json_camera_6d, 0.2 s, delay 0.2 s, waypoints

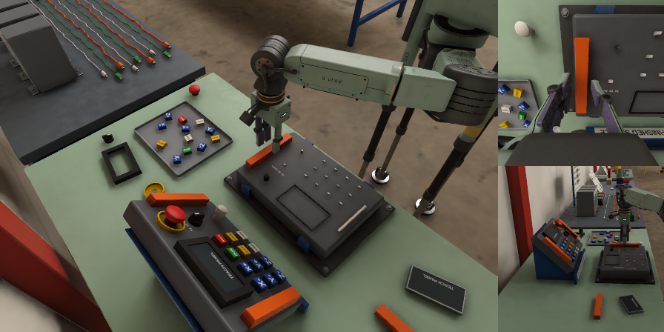R 54 -63 858, 3 63 77, 65 57 -50, 35. Base. Camera 716, -3 -63 -77
{"arm": {"position": [0.054, -0.063, 0.858], "rotation": [0.758, -0.521, 0.393, 0.652, 0.572, -0.498], "gripper": 0.035}, "base": [0.000, 0.000, 0.000]}

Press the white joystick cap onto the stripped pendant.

{"arm": {"position": [0.053, -0.142, 0.912], "rotation": [0.765, -0.519, 0.381, 0.643, 0.577, -0.504], "gripper": 0.035}, "base": [0.000, 0.000, 0.000]}
